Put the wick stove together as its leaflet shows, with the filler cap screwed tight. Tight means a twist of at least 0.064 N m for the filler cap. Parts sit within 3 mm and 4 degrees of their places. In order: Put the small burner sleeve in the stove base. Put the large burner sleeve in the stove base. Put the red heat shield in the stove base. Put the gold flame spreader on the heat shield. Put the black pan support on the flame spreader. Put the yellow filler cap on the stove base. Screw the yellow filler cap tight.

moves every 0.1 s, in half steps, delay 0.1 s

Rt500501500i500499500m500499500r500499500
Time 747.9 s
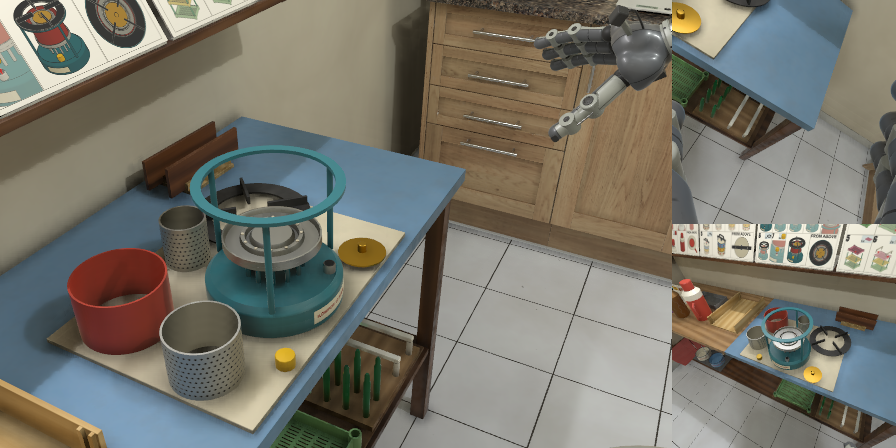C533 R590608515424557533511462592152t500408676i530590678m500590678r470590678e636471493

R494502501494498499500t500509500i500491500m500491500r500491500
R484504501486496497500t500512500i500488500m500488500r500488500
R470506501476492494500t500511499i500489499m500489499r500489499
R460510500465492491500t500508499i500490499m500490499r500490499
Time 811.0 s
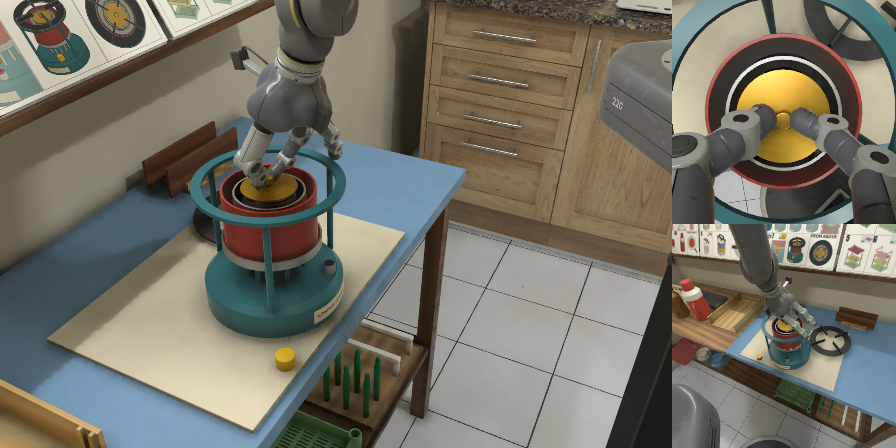C533 R474619463473594520562501578010t500482676i530615665m500515678r470615664e538467444

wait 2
Rt500506498i500503497m500491497r500503497
Rt500499500i500501500m500499500r500499500
Rt500498500i500499500m500501500r500499500
Rt500497500m500503500r500499501
Rt500497500m500504500
Rt500493500i500503498m500508500r500502499
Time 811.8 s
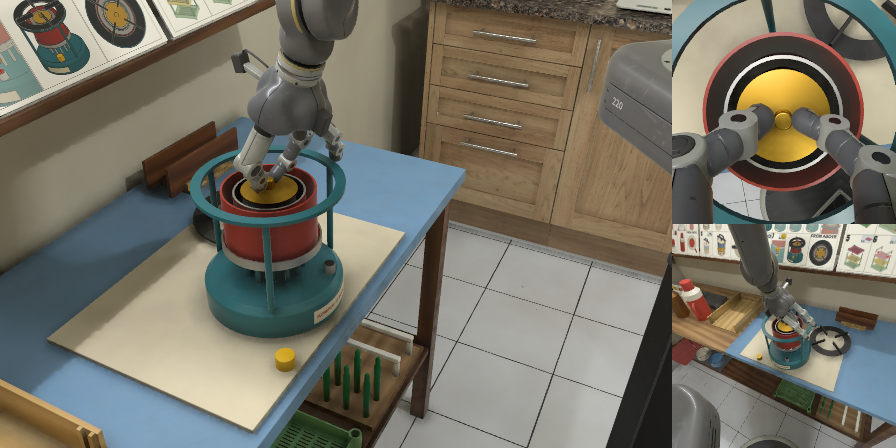C533 R474619463473594520562501578014t500480676i530614665m500517678r470616663e538467443

Rt500492500i500507496m500509500r500505497
R500502502t500491500i500508495m500509500r500506496
Rt500495500i500506496m500507500r500506496
Ri500503497
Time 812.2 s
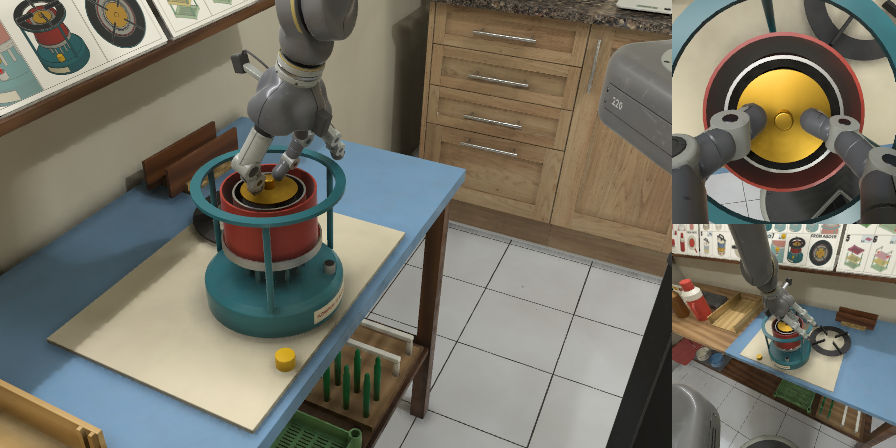C533 R474620463473594520562501578030t500472676i530622660m500525677r470622660e537467443

R500492500t500501500i500502498m500499500
R500476500t500505499i500499501m500492499r500498501
R500466500t500507499i500496503m500490498r500494505
R500468500t500507498i500493506m500490497r500492507
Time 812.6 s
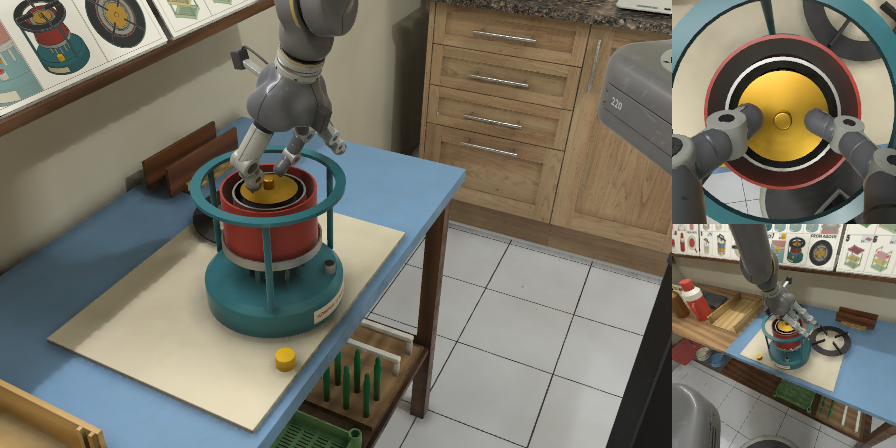C533 R473616463473594520562501578027t500473675i530621660m500523677r470620661e541464445

R500478500t500499500i500504496m500503501r500503497
R500492498t500497501r500509492
R500498500r500508493
Rm500503501r500506495
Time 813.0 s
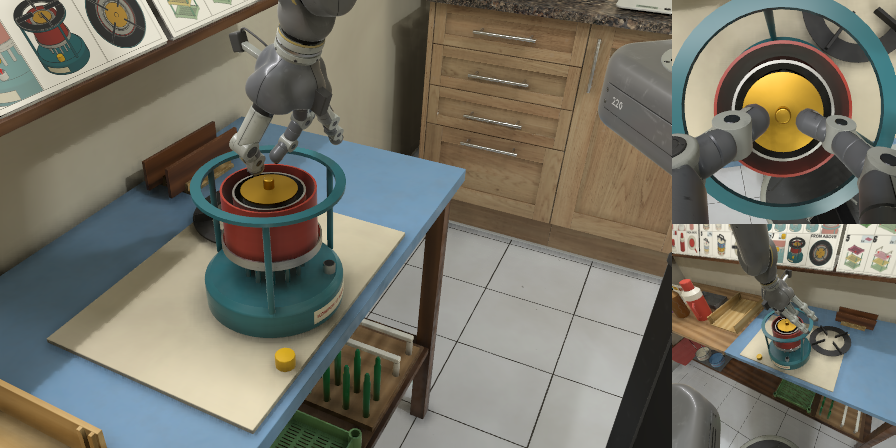C533 R473612463473594520562501578025t500475675i530623659m500523677r470621660e543463446

hold
Rt500496501i500499501m500504501r500499500
Rt500485505i500491508m500519505r500490508
Rt500456506i500480514m500534506r500483513
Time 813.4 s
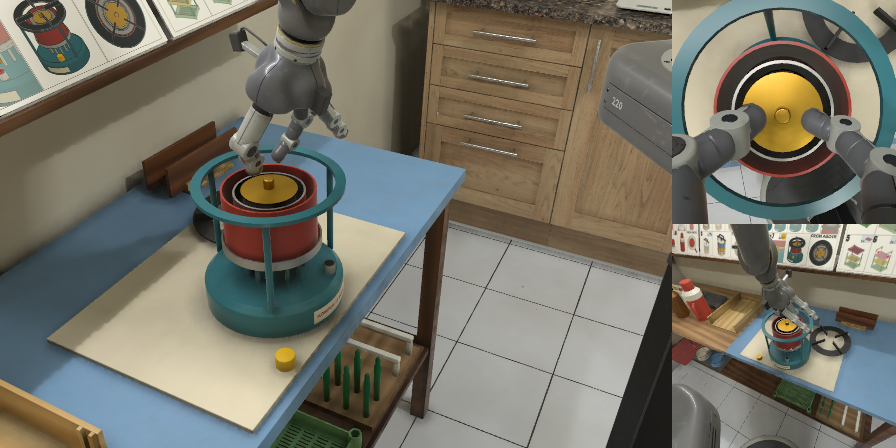C533 R473612463473594520562501578031t500472676i530624657m500526678r470623658e544463446

Rt500443501i500471518m500552502r500479514
Rt500450497i500475514m500547497r500476514
Rt500469494i500484508m500532494r500482509
Rm500516495r500488506
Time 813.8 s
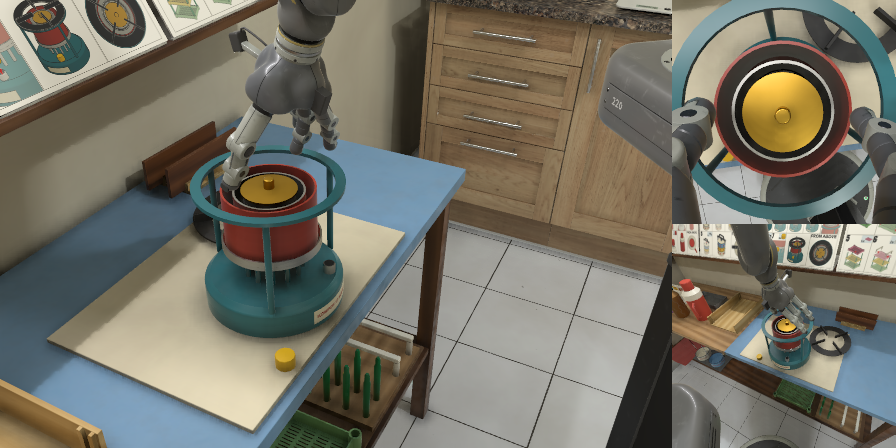C533 R473612463473594520562501578139t500418680i530596676m500580682r470599674e544463446

Rt500491496
hold
R497494508t500505498i500491500m500493499r500491500
R490486523500498500500t500511500i500487501m500489500r500488500
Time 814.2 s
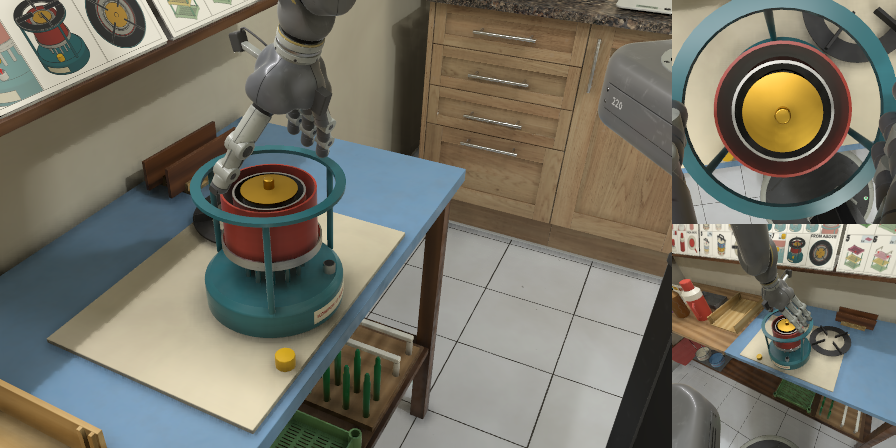C533 R473612463473594520562501578152t500408676i530591678m500590678r470590679e544463446

R480484544500492498500t500512500i500488500m500489500
R474488568500484496500t500510499i500489499m500489499r500490499
R466494585498480496500t500507499i500490499m500489499r500490499
R461500595496476496500t500507500i500489500m500489500r500489500
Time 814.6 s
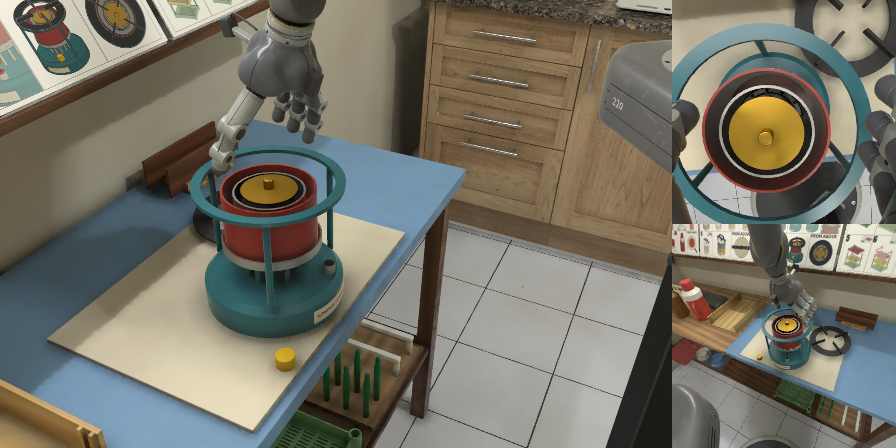C533 R469609475473595519555499583129t500422676i530574678m500574678r470575678e549468462

R459506599498472496500t500506500i500488500m500488500r500488500
R459512601498472498500t500507500i500488500m500487500r500488500
R462520593498474498500t500508500i500488500m500488500r500488500
R466528585500474498500t500509500i500488500m500488500r500488500
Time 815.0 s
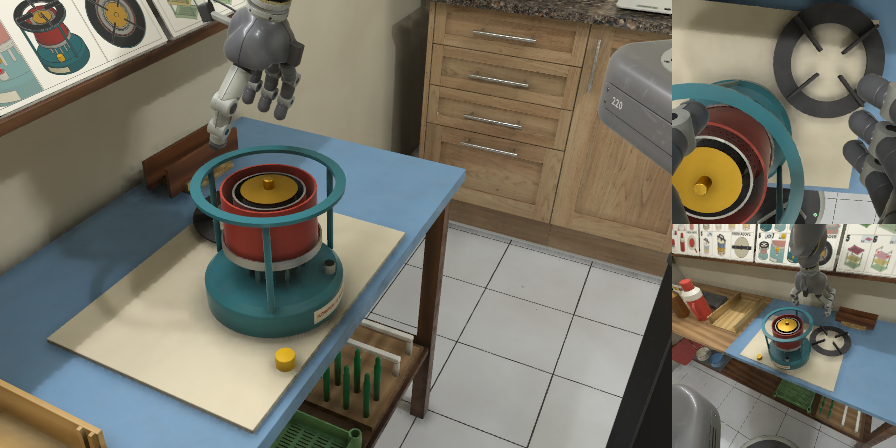C533 R460611497474596511537499593107t500429676i530560678m500559678r470561678e555485484

R476542572502472498500t500509500i500488500m500488500r500488500
R485558559504472498500t500510500i500488500m500488500r500488500
R488574543506470499500t500510500i500488500m500488500r500488500
R487588531506466497500t500511500i500488500m500488500r500488500
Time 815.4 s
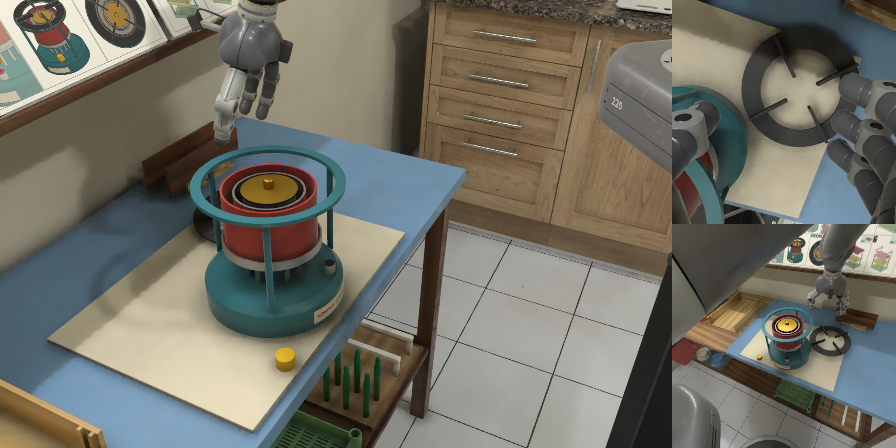C533 R455622512475597506516498599083t500439676i530546678m500546678r470547678e555505494

R480596516507464495500t500511500i500488500m500488500r500488500
R472596504507466495500t500511500i500488500m500488500r500488500
R466592497507466495500t500511500i500495500m500495500r500489500
R461582492507466495500t500512500i500495500m500495500r500495500
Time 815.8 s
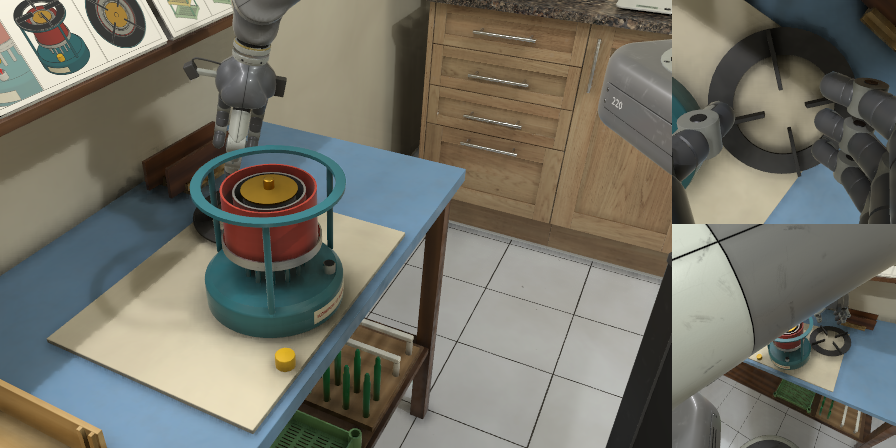C533 R451643516478598503489495599058t500451676i530532678m500532678r470533678e548528495

R465570491507474495500t500512500i500496500m500497500r500496500
R475552492504484496500t500512500
R487530493504492500500t500501499i500499500m500499500
R494512495t500504499i500497500m500497500r500497500
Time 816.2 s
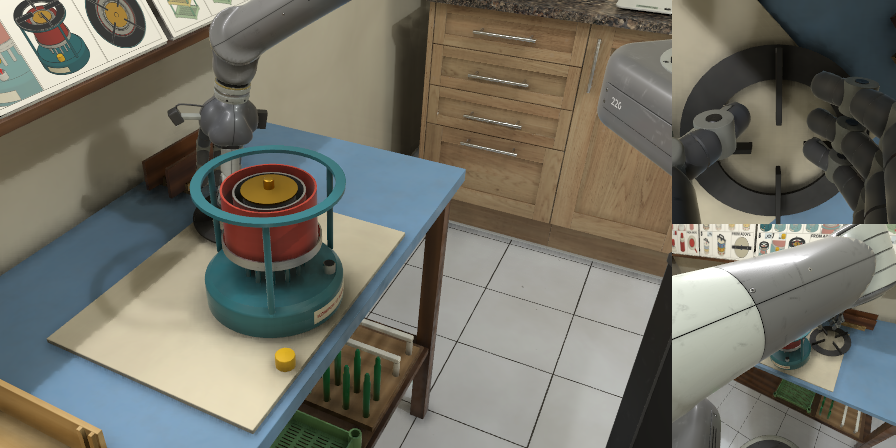C533 R445657515482598501471493596041t500464676i530528678m500528678r470528678e541542490

Rt500504500i500499500m500499500r500499500
Rt500505500r500501500
Rt500505500i500501500r500501500
Rt500502500i500499500m500499500r500499500
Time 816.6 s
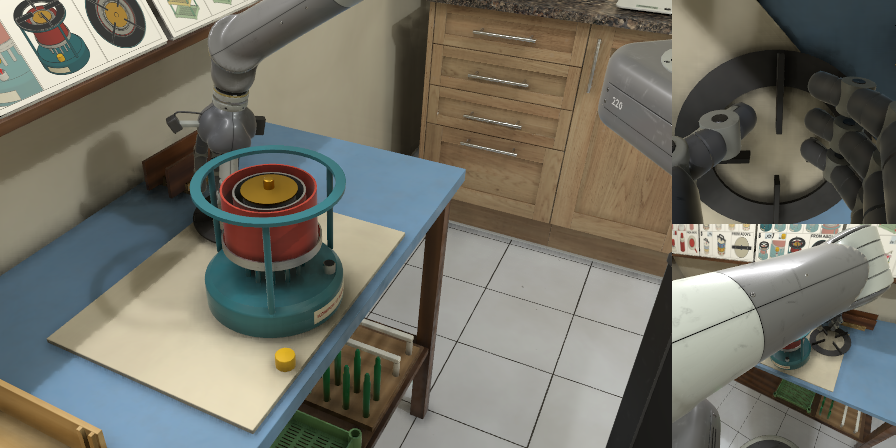C533 R444658514481598502471492595036t500468676i530527678m500527678r470527678e541541490

R500500500t500503500i500497500m500497500r500496500
R498514500t500505500i500495500m500495500r500495500
R496528500i500495500r500495500
R496536498t500505500i500495500m500495500r500495500
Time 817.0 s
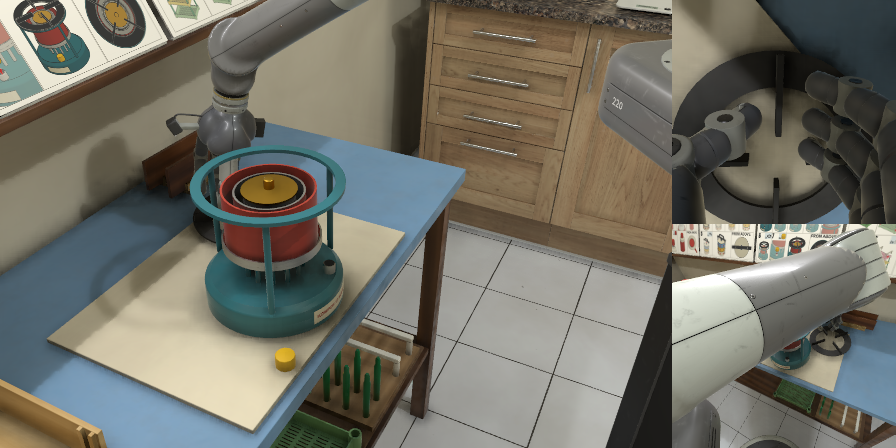C533 R444661514481598502471492595028t500472676i530523678m500523678r470523678e540544489

R496536498t500505500
R498530500t500505500
R498520500t500504499i500498499r500498499
R500510500t500509497i500495499m500495499r500495499
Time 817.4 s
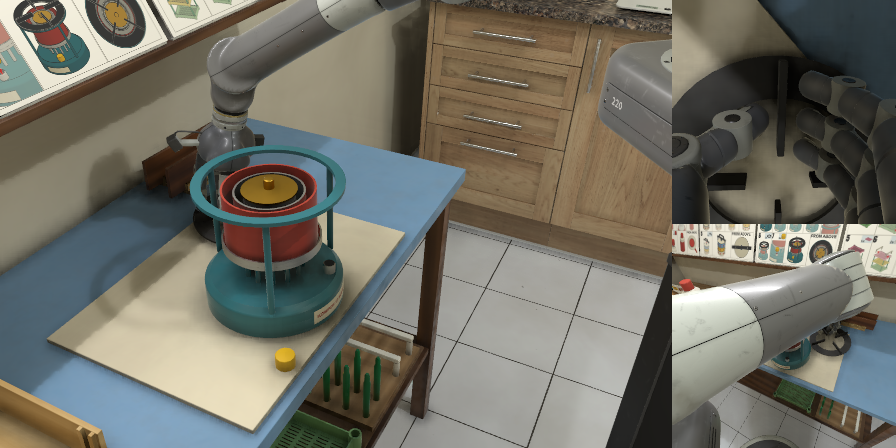C533 R443667514481598502471492595020t500477676i530520678m500520678r470519678e538550487

Rt500502500i500499500m500499500r500499500
R500500500t500505498i500498499m500497499r500498499
Rt500497502i500503501m500502501r500503501
Rt500501502i500497501m500497501r500497501
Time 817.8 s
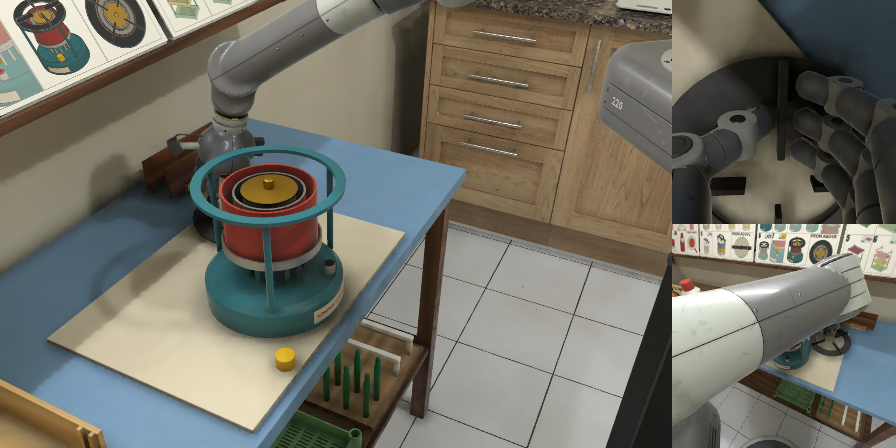C533 R443668514481598502471492595014t500480675i530518678m500518678r470518678e538551487

Rt500501502i500497501m500496501r500497501
Rt500504500i500495500m500495500r500495500
Rt500506500i500494500m500494500r500494500
Rt500506500i500495500m500494500r500494500
Rt500505500i500495500m500494500r500495500
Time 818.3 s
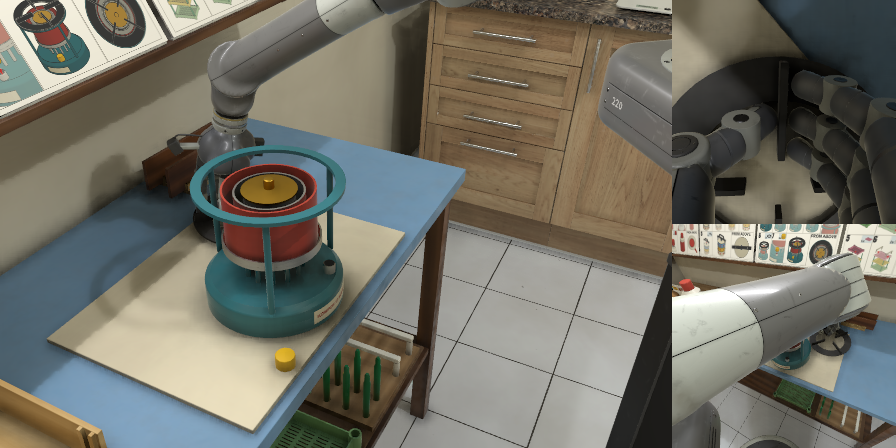C533 R443668514481598503471492595006t500484676i530513678m500512679r470512678e538550487

Rt500501500i500498500m500498500r500498500
Rt500511495i500495498m500494497r500494497
Rt500522489i500490495m500489494r500489495
Rt500529483i500485493m500485492r500485492
Rt500528484
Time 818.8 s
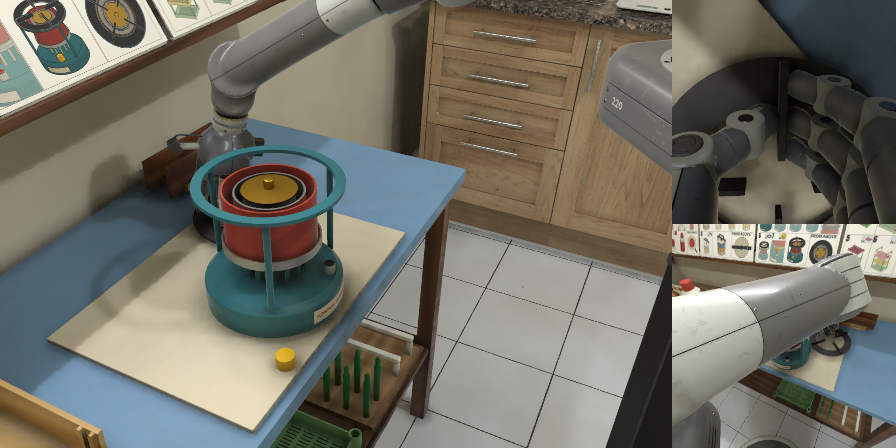C533 R443668514481598503471492595000t500486675i530509677m500509678r470509678e538550487

Rt500528485m500485493r500485493
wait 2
R502478500
R504456502
R510436505
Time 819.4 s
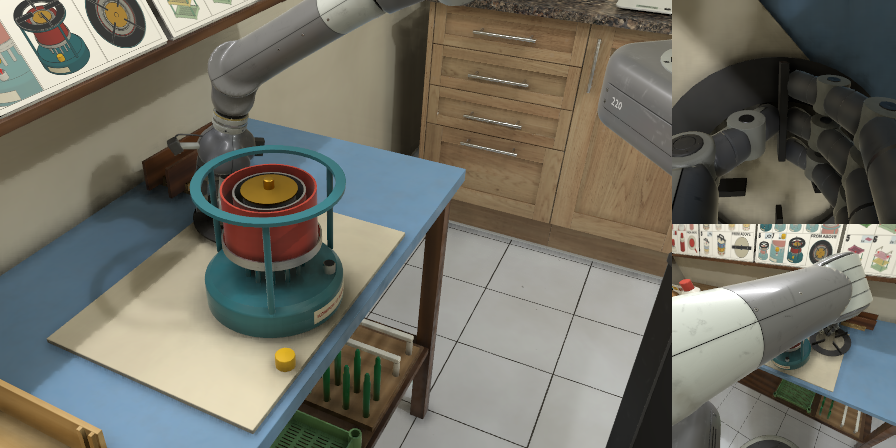C533 R443665514480598503471492595000t500486675i530509677m500509678r470510678e540546489

R518422504
R525410508500498498500
R531404511
R531400513498498496500e535422517
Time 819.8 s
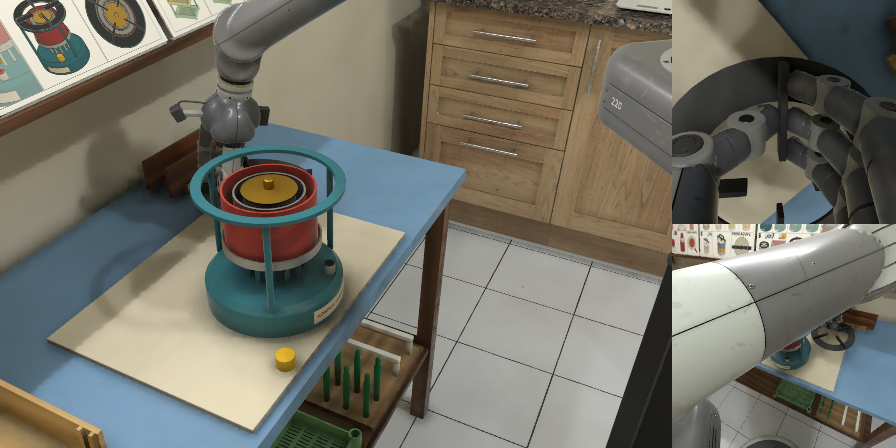C533 R448648516480598503471491595000t500486675i530509677m500509678r470510678e547530495

R529398515498496496500e529430513
R523398514498496496500e527438508
R517402512497496494500e518446500
R510412503e507452495
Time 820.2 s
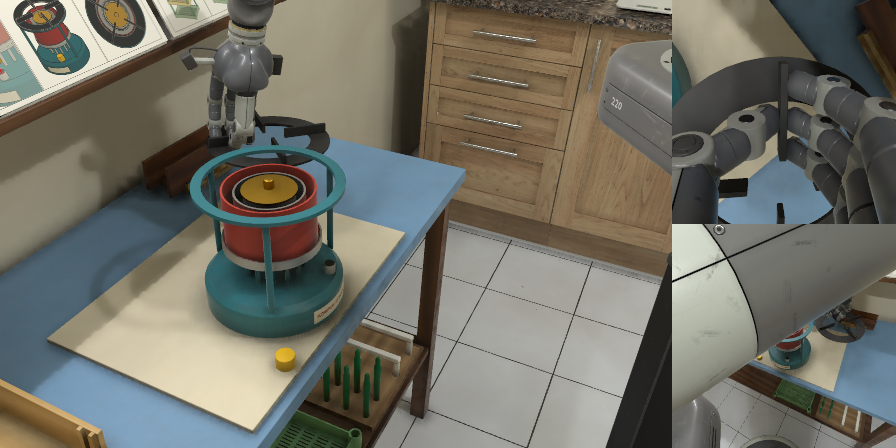C533 R454626519481598502469492595000t500486675i530509677m500509678r470510678e555515497

R505428490499498494500e505460492
R504444476499500494500
R505456464
R505468444500502496500
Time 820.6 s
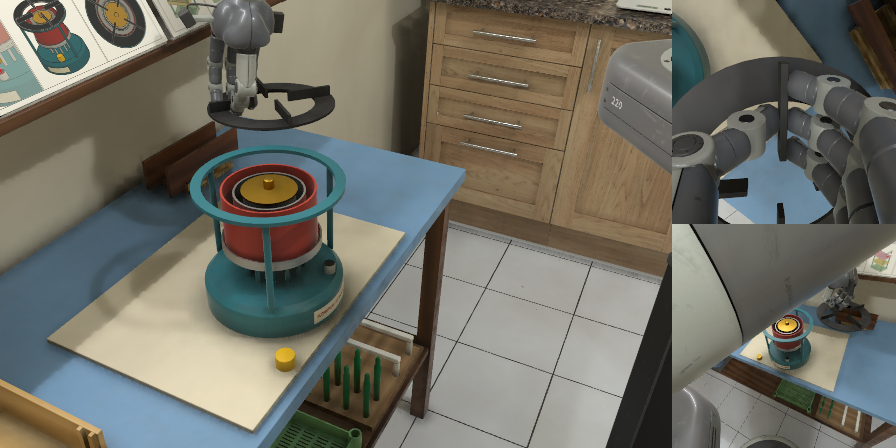C533 R455612516484599500468494594000t500486675i530509677m500509678r470510678e557506495

R505476426
R504486408502502496500
R507492400
R507494396502502498500
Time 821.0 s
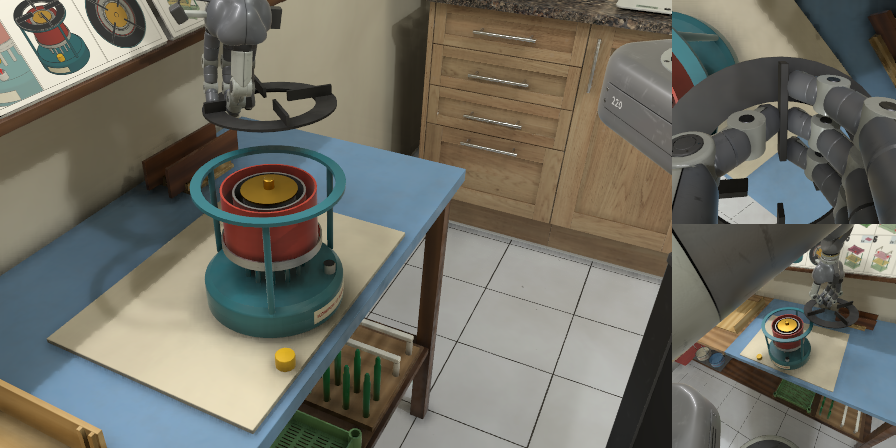C533 R456608498485599502469494595000t500486675i530509677m500509678r470510678e555496490

R509496396
R509498396502502496500
R507498398
R504500406
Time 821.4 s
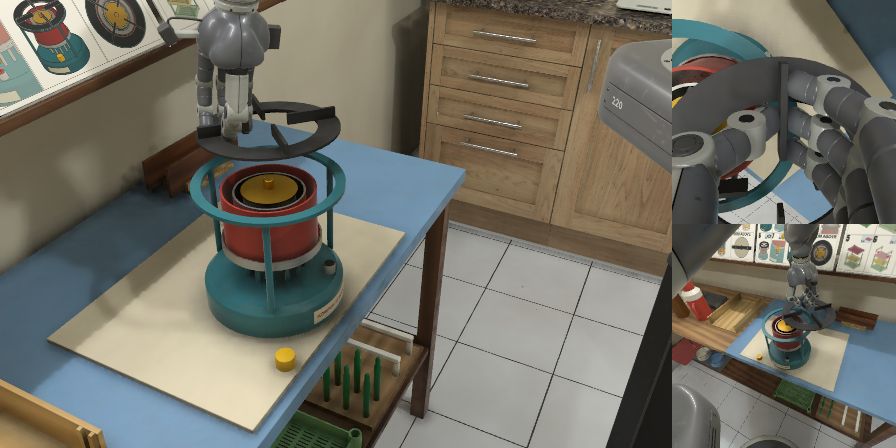C533 R457608475485599504471492595000t500486675i530509677m500509678r470510678e551487482

R505502422
R505506444500500498500
R505506466
R504504482
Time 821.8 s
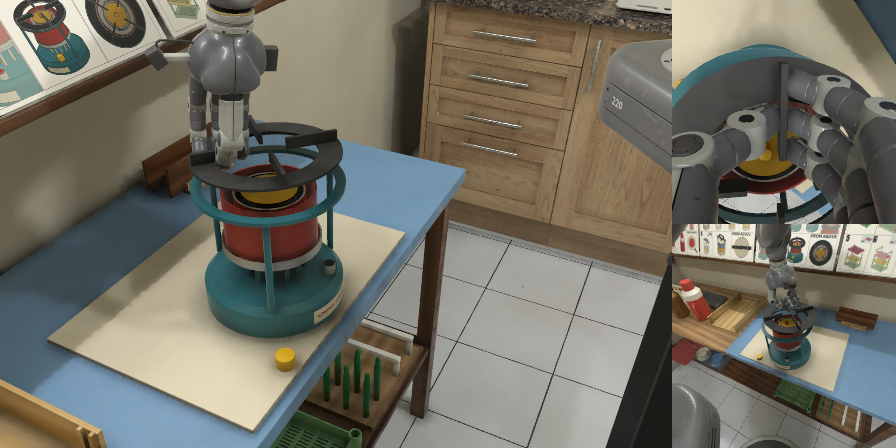C533 R458610460486599504471492595000t500486675i530509677m500509678r470510678e546485477

Ri500487495r500483492
R500498500500500498500
hold
hold
